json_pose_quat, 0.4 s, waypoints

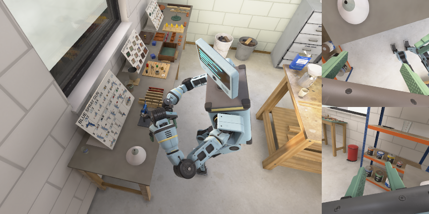R 362 148 940, -41 91 -10, 81 41 42, 40. L 435 310 1097, 0 0 -100, -51 -86 0, 110. Base. Camera 318 836 2079, 12 -60 -79, -98 -20 1
{"right": {"position": [0.362, 0.148, 0.940], "rotation": [0.470, -0.261, -0.696, -0.476], "gripper": 0.040}, "left": {"position": [0.435, 0.310, 1.097], "rotation": [0.001, -0.965, 0.263, 0.002], "gripper": 0.110}, "base": [0.000, 0.000, 0.000]}

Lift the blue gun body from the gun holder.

{"right": {"position": [0.384, 0.169, 0.943], "rotation": [0.457, -0.366, -0.576, -0.570]}}
